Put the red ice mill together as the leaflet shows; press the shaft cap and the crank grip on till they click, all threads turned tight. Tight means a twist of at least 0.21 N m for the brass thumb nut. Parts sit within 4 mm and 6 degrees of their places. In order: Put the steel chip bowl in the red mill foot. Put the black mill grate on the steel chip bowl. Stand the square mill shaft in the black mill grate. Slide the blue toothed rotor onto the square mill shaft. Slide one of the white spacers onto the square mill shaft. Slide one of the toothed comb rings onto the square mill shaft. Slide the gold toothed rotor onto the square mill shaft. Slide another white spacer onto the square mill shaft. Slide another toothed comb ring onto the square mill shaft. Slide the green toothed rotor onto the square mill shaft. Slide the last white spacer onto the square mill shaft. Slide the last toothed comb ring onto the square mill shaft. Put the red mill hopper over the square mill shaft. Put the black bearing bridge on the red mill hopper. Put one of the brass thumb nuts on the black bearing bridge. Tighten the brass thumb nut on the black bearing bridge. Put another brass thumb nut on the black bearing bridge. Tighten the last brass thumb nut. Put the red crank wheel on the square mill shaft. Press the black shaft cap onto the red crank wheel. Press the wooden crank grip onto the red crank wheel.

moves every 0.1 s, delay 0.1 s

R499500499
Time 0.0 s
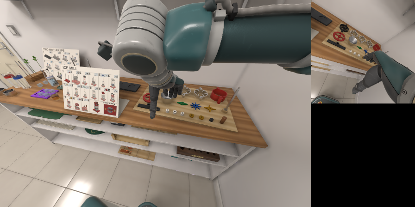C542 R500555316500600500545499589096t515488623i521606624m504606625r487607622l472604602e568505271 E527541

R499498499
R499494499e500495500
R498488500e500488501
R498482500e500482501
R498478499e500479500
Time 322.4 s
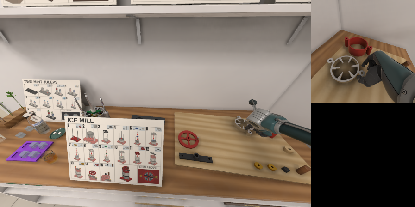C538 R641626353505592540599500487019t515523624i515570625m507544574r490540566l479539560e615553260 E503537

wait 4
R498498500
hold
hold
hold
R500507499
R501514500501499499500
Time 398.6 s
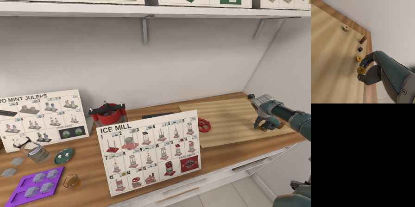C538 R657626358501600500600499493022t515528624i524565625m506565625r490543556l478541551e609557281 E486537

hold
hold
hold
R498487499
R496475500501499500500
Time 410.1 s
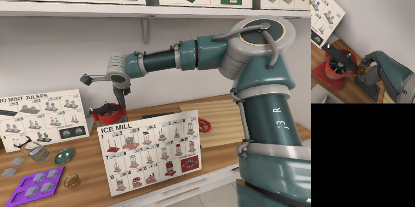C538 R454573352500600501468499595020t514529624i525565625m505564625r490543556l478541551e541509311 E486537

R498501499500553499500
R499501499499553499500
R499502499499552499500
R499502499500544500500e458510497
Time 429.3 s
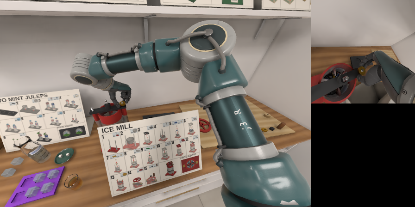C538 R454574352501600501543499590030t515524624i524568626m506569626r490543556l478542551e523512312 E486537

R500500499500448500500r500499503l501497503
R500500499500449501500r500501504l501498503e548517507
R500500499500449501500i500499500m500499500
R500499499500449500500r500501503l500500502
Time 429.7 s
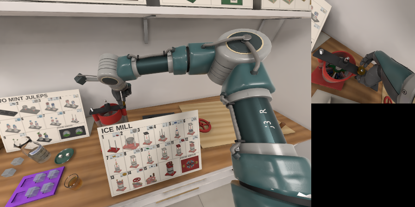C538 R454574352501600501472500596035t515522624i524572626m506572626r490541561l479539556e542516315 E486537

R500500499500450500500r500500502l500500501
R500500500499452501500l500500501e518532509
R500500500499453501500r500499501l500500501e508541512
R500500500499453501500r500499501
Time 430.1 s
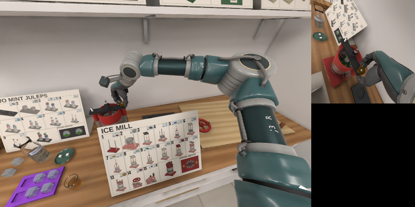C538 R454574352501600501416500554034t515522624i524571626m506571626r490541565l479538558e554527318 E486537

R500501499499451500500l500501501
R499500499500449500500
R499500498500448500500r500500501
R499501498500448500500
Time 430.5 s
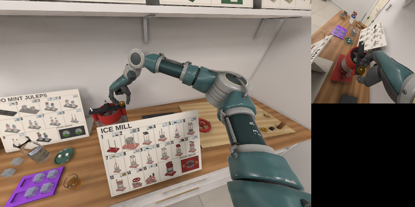C538 R454574352501600501401501489034t515522624i524571626m506571626r490540565l478539559e549542323 E486537

R499501498500448500500e446503505
R499501498500449500500t500502500i500496500m500498500
R499500498500459499500t500505500i500493500m500494500e448493496
R500500498500471499500i499493500
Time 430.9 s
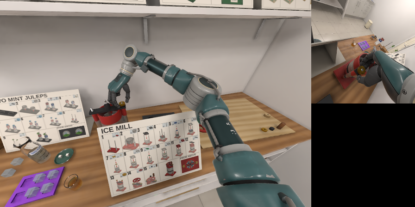C538 R454574352499600501433500426033t515522624i524570626m506571626r490540566l478539560e530545325 E486537

R501499499500485499500t500505500i499493500m500494500
Rt500504500i500498499m500499499
Rt500502500i500495499m500498499
R500500499501501499500t501510497i499492497m500494497r500500498l500500498
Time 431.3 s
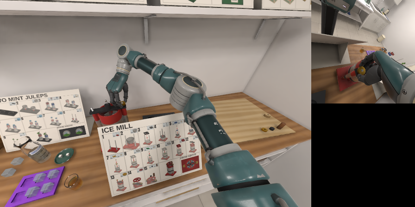C538 R455574352500600500455500410024t515527625i524565626m506566626r490540566l478539560e520544324 E486537

Rt502517494i498488496m500489496r500500497l501500497
R500500499501502500500t502520493i498487496m500488496
R500499499500507500500r500500497l501501497
R500499499500514500500r500500497
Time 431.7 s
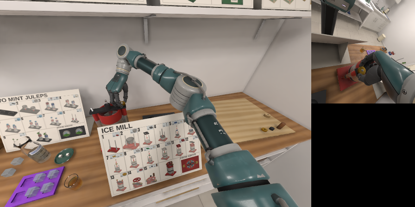C538 R455574352500600501454501411020t515529624i524563626m506565625r490540564l479539557e521544324 E486537

R500499499500528500500l500500498e534500503
R500499499501542500500r500500497l500500498
R500499499501551500500
R500498500500553500500r500501497l500501498e551493495
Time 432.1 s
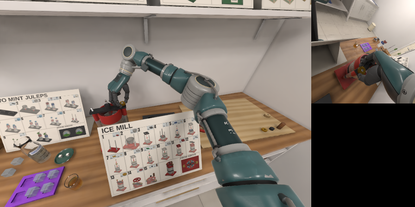C538 R455574352501600501426501433020t515529624i525563626m507566626r490540560l479540554e534544325 E486537

R500498500500553500500
R499499500500553500500
R499499500501551501500t502519494r499501498l500501498e526472488
R500499499501549501500
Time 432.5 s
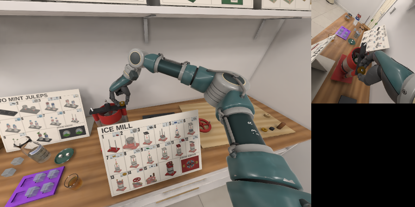C538 R454574352502600500400502500020t515529624i525563626m507566626r491541558l479541552e551539323 E486537

R500499499501548501500
R499499499501548500500
R499499499501549500500e481465489
R499499499500550500500
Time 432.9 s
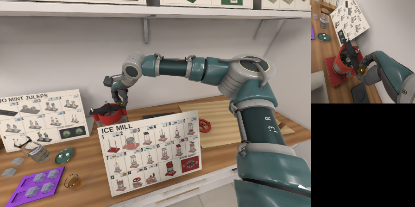C538 R454575352500600500422500563020t516529624i525563626m507565626r490542556l478542551e554526318 E486537

R499499499500551500500
R499499499500552500500e456477493
R499499499501552499500
R499500499500552499500
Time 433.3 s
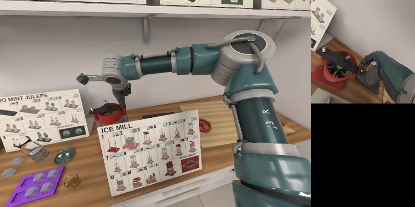C538 R454574352500600500482500598020t515528624i525562626m507565625r490542556l478542551e540514314 E486537

R500500499500552500500e449496494
R500500499500552500500
R500500498500546499500
R499500498500533499500
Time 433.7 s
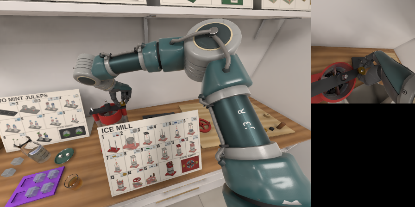C538 R454574353500600501553499585020t515528624i525562626m507564625r490542556l478542551e521512312 E486537

R500500498500519500500
R500500498500508500500
hold
hold
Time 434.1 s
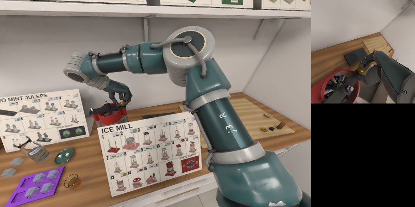C538 R454574352500600501578499563020t515528624i525562626m506565625r490542556l478542551e512514311 E486537

Rt503517495i498492497m499492496r500501500
R500499498500498500500t501506499i499497499m500497499
R499499498500492500500t500499500i500501500m500501500r500499500e505496499
R499499499500483500500t499499500r500499500
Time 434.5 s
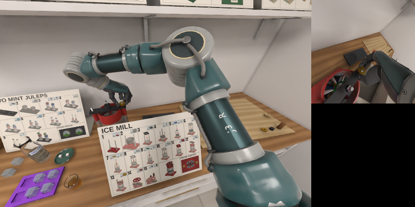C538 R454574352500600501577499563021t515528624i525563626m506565625r490542556l478542551e512514311 E486537

R500499499500469500500t499498500i500501500m500502500
R500500499500456500500t499498500i500502500m500502500e539494504
R500499499500450501500t499495500i500505500m500505500r500500501l500500501
R500498499500449501500t500495500i499507500r500498503l500499503
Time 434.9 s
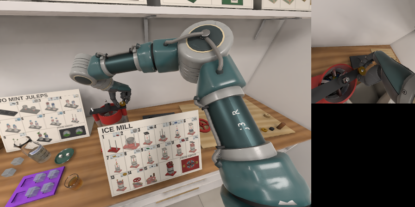C538 R454574353501600501546499589026t515525624i525565626m506567626r490541556l478542551e522511312 E486537

R500499499500448500500t500497500r500499506l501497504e550511507
R500500499500448500500t501500500i499502500r500499504l500499504
R499499499500448501500t500501500r500500503l500499502e544521507
R499499499500449501500r500500502l500500502
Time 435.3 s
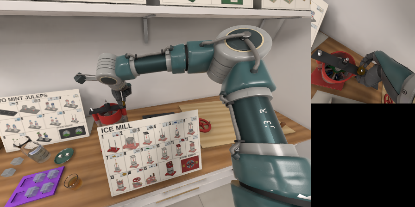C538 R454574352501600500475500597035t515521624i524572626m506572626r490540561l478539555e541515314 E486537

R500499499500450501500r500500502
R500500499500452501500r500500502l501500502
R500500500500453501500r500500502
R500500500500453500500r500500502l500500502
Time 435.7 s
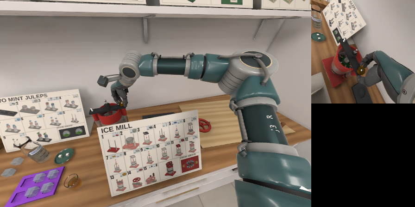C538 R454574352501600501418500557034t515522624i524571626m506572626r490540563l478539557e553526318 E486537

R500500499500451500500r500500502l500500502
R499500499499449500500
R499500499499448501500
R499500499500448501500e458514508
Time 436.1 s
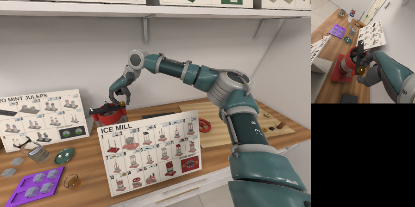C538 R454574352501600501400501493034t515522624i524571626m506572626r490540566l478539559e550540323 E486537

R500500498500448500500
R500500498500448499500i500497500m500499500
R499501497500456499500t500505500i500493500m500494500
R499501498500469499500
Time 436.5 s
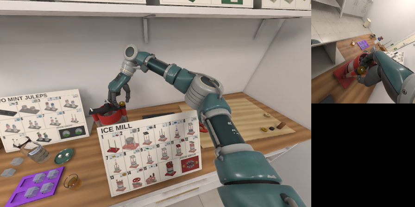C538 R454574352500600501431500428034t515522624i524571626m506571626r490540566l478539559e531544325 E486537

R500500498501483499500t500505500i500493499m500494499
Rt500504500i500497499m500494499
R501499499t500500499m500499500
Rt501508498i499494499m500497499r500501499l501500499
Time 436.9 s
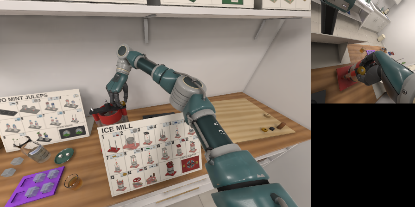C538 R454574352500600501455501411024t515526625i524565626m506565625r490540566l478539559e521544324 E486537

Rt501516495i499490497m500493497r500500497l501500497
R500500499500501500500t502521494i498487496m499489495
R500499499500506500500i498487496r500500497
R501499499500513500500r500500497l500500498e514499503
R500499499500525500500t502513497i498490497m500494498r500500497l500500498
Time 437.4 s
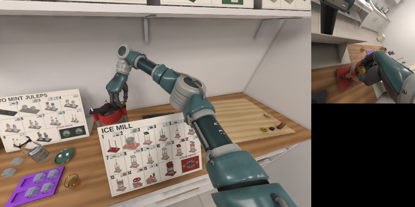C538 R454574352500600501452501412021t514528624i524564626m506564625r490540563l479539557e521544324 E486537

R500499499501539499500t503515496i498489497m500493497r500500497l501501498
R500499499501549500500t503517495i498488496m500492497r500500497l501501498e554497500
R500498499501553500500t503520494i498487496m500490496l500501498
R500498499500553501500r500501498l500500498
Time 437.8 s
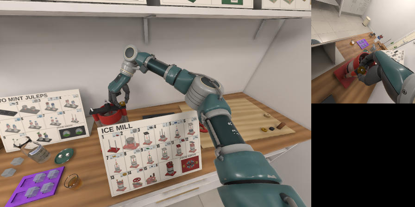C538 R454574352501600501417502444021t514528624i524565626m506564625r490540560l479540554e537544325 E486537

R500498499500553501500t503519494r500501498l500501498e538481490
R500498499501552501500
R499498499501550500500
R499499499501548501500i498486496r499501499l500501499e505466488
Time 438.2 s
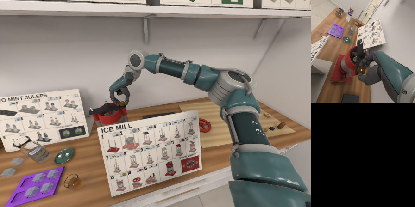C538 R454574352501600501401501514021t514529624i524565626m506564625r490541557l479541552e553536321 E486537

R499499499501548501500
R499499499501548500500t503519494i497487496m500491497r499502499
R498499499500549500500t503518495i497487496m500492497
R498499499500551500500e465472493
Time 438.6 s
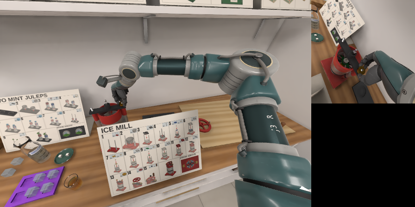C538 R454574352500600501431500573020t515529624i525564626m506564625r490542556l478542551e552523317 E486537

R499499499500552500500
R499499499501553500500t503520494m500492497e452481493
R499500499501552500500
R499500499500552499500t504521493e448494493
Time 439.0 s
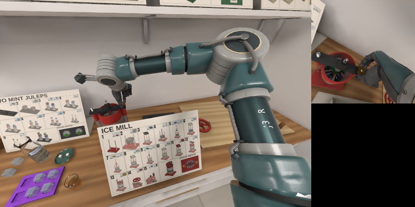C538 R454574352500600501497499600021t515528624i524563626m506563625r490543556l478542551e536513314 E486537

R499500499499552500500
R498500498500548500500
R499500498500536500500
R499500498499523499500e477506497
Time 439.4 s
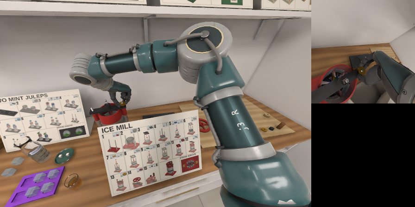C538 R455574353500600501563499577021t514528624i524563626m506563625r490543556l478542551e518513312 E486537

R499500499499511500500
hold
hold
Rt503514497i498492498m500495498
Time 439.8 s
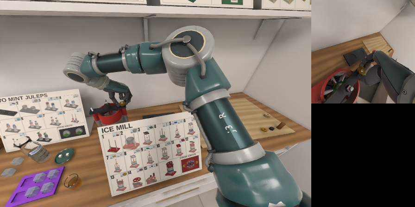C538 R455574353500600501578499562021t514528624i524563626m506564625r490543556l478542551e512514311 E486537

R499500499500497500500t501503499i500498499m500499499
R499500498500491500500t500499500i500501500m500501500
R499500498500483500500t500499500i500501500m500501500
R499499499500470500500t500498500i500501500m500502500
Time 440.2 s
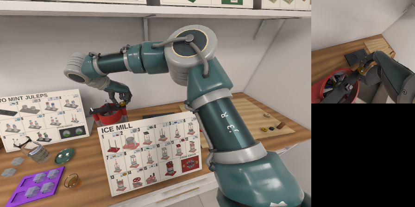C538 R454574353500600501573499569024t514526624i524565626m506565625r490543556l478542551e513514311 E486537

R499499499500457500500t500498500i500502500m500502500e538494504
R500499499500450500500t500495500i500507500m500506500r500499502l500499501
R501499498500448500500t500497500i500506500r501497503l501497503e549503506
R500499498500448500500t501498500r500498506l500499504
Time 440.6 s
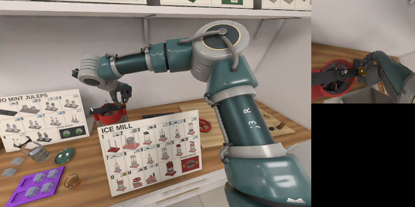C538 R454574353501600501521499598032t514523624i524570626m506570625r490542557l478542551e527512313 E486537

R500499499500448500500t501500500i499500499m500501500r500499504l500499503
R500500499500448500500r500500503l500499506e543523508
R500500499500449500500r500500502
R499500499499450501500r500500502
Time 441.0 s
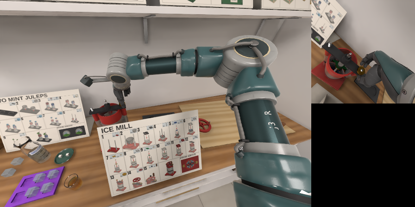C538 R454574352501600501450500586034t515522624i523571625m506572625r490540562l478539557e546518316 E486537

R500500499499452501500r500500502e520532509
R500500500499453501500r500500502e510539512
R500499499500453501500r500500502
R500501499499452500500r500500502
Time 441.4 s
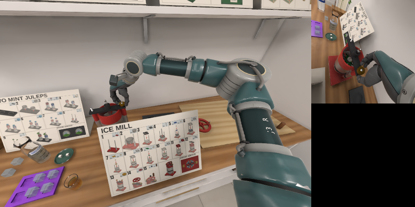C538 R454574352501600501407500535034t515522624i523571625m506572625r490540565l478539559e554530319 E486537

R499500499500450500500
R499501499500448500500
R499501499500448500500
R499501498500448500500e447507506
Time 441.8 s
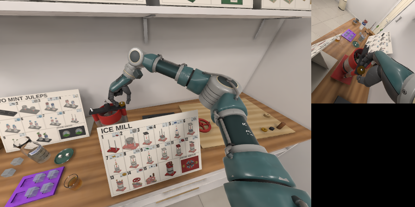C538 R454574352500600501406501466034t515522624i523571625m506572625r490540566l478539559e546543324 E486537

R499500498500448500500m500499500e441497501
R499500498500456500500t500504500i500496500m500495500
R500499497500468499500
R501500498500482499500t500504500i500496500m500495500
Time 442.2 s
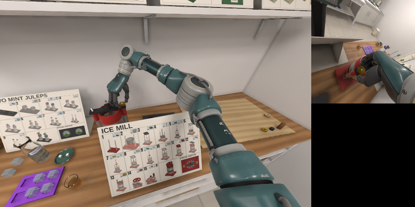C538 R454575352499600501446500416030t515524624i523569625m506569625r490540566l478539559e526545324 E486537

Rt500504500i500496500m500495500
R500500499501500499500i500496500m500498500
Rt500499500i500496500m500500499
Rt500504499i500499499m500496498
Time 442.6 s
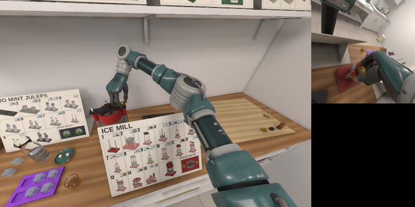C538 R454574352500600501455501411024t515527624i524566625m506567626r490540566l478539559e520544324 E486537

R500500499500501499500t501512497i499495498m500492497r500501498l501500498
R500500499500505500500t502519494i499491497m500489496r500500497
R500499498500512500500t502519494i499490497m499488496r500500497l501501497
R500499499500525500500m499488496r500500497e530500503
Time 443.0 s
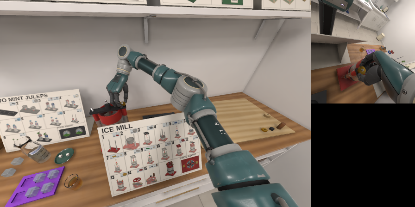C538 R455575352500600501451501413021t515529624i524565625m507566625r490540564l479539558e521544324 E486537

R499499499500540500500r500500497l501500498
R500498499501549500500r500500497l500500498
R500498499501552500500r500500497l500500498e551491496
R499498499500553500500
